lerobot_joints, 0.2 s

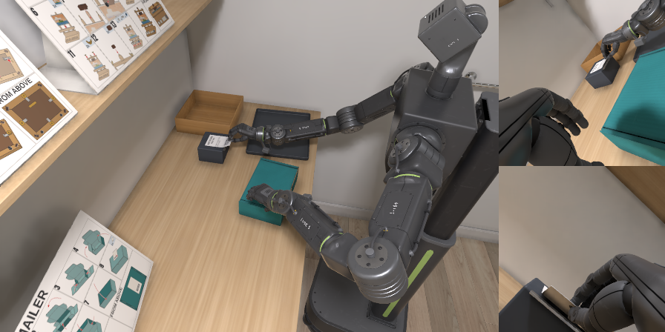R joints 36 12 -44 58 -84 -15 118, 710 -68 895, 74 20 -64, 62 17 77, 0, tips 13 35 103, 18 43 104, 4 44 105, -11 41 102, -23 41 92. L joints 32 85 -60 128 33 -20 42, 440 255 963, 26 -16 -95, -82 49 -31, 40, tips 12 -12 105, 18 -65 105, 3 -65 105, -11 -65 102, -23 -70 92. Torso joints 784. Base. Camera 212 898 1763, 28 -67 -69, -92 -40 1
{"right_j1.pos": 35.6, "right_j2.pos": 11.8, "right_j3.pos": -43.9, "right_j4.pos": 57.9, "right_j5.pos": -84.3, "right_j6.pos": -14.8, "right_j7.pos": 117.8, "right_grip.pos": 0, "right_thumb_x.pos": 12.9, "right_thumb_y.pos": 34.7, "right_thumb_z.pos": 103.4, "right_index_x.pos": 17.5, "right_index_y.pos": 43.4, "right_index_z.pos": 104.1, "right_middle_x.pos": 3.7, "right_middle_y.pos": 43.7, "right_middle_z.pos": 105.3, "right_ring_x.pos": -11.1, "right_ring_y.pos": 41.0, "right_ring_z.pos": 101.8, "right_little_x.pos": -23.0, "right_little_y.pos": 41.4, "right_little_z.pos": 92.1, "left_j1.pos": 31.6, "left_j2.pos": 85.4, "left_j3.pos": -60.0, "left_j4.pos": 128.2, "left_j5.pos": 32.8, "left_j6.pos": -20.3, "left_j7.pos": 42.4, "left_grip.pos": 49, "left_thumb_x.pos": 12.4, "left_thumb_y.pos": -12.4, "left_thumb_z.pos": 104.7, "left_index_x.pos": 17.5, "left_index_y.pos": -65.0, "left_index_z.pos": 105.5, "left_middle_x.pos": 3.4, "left_middle_y.pos": -64.7, "left_middle_z.pos": 105.3, "left_ring_x.pos": -10.9, "left_ring_y.pos": -65.1, "left_ring_z.pos": 102.3, "left_little_x.pos": -22.8, "left_little_y.pos": -69.7, "left_little_z.pos": 91.7, "t1.pos": 783.7, "forward.pos": 0.0, "left.pos": 0.0, "turn_left.pos": 0.0}

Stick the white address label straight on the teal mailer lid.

{"right_j1.pos": 36.7, "right_j2.pos": 13.0, "right_j3.pos": -44.4, "right_j4.pos": 61.5, "right_j5.pos": -69.3, "right_j6.pos": -15.0, "right_j7.pos": 104.0, "right_grip.pos": 0, "right_thumb_x.pos": 14.8, "right_thumb_y.pos": 48.2, "right_thumb_z.pos": 97.9, "right_index_x.pos": 16.6, "right_index_y.pos": 36.0, "right_index_z.pos": 101.7, "right_middle_x.pos": 3.7, "right_middle_y.pos": 40.4, "right_middle_z.pos": 103.2, "right_ring_x.pos": -10.1, "right_ring_y.pos": 37.2, "right_ring_z.pos": 100.0, "right_little_x.pos": -23.0, "right_little_y.pos": 42.0, "right_little_z.pos": 92.0, "left_j1.pos": 31.5, "left_j2.pos": 85.4, "left_j3.pos": -60.0, "left_j4.pos": 128.2, "left_j5.pos": 32.7, "left_j6.pos": -20.3, "left_j7.pos": 42.5, "left_grip.pos": 46, "left_thumb_x.pos": 12.4, "left_thumb_y.pos": -15.4, "left_thumb_z.pos": 104.7, "left_index_x.pos": 17.6, "left_index_y.pos": -63.0, "left_index_z.pos": 105.5, "left_middle_x.pos": 3.4, "left_middle_y.pos": -62.9, "left_middle_z.pos": 105.3, "left_ring_x.pos": -10.9, "left_ring_y.pos": -63.7, "left_ring_z.pos": 102.2, "left_little_x.pos": -22.8, "left_little_y.pos": -64.7, "left_little_z.pos": 91.8, "t1.pos": 783.8, "forward.pos": -0.1, "left.pos": 0.2, "turn_left.pos": 0.0}
